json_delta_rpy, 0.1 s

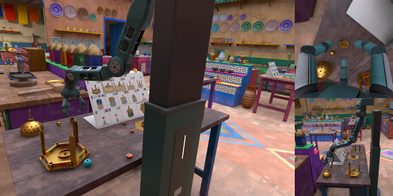R 478 191 76, 0 0 -100, -100 -6 0, 65, tips 0 -41 153, 35 20 153, -35 20 153. Base. Camera -510 505 466, 71 -64 -29, -66 -75 6

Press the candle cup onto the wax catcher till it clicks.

{}
